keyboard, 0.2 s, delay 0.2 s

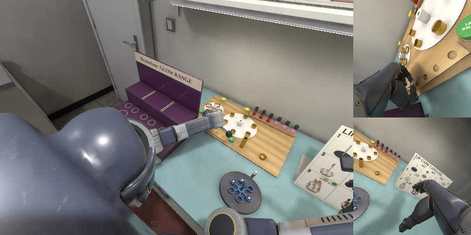R 419 411 111, 0 100 0, 77 0 63, 96, tips 15 -12 123, 21 106 124, 4 106 125, -13 107 122, -28 104 102. L 160 659 589, -40 88 27, -57 0 -83, 4, tips 18 -33 106, 18 -60 108, 7 -44 68, -9 -40 61, -21 -40 55. Base. Head 51 46. Camera 686, 0 72 70, 100 0 0

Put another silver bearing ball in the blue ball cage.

L> d11 r6 s49 k4 e3 l5 x4 middle 0 0 -2 ring 1 -1 -1 little 0 -1 -2
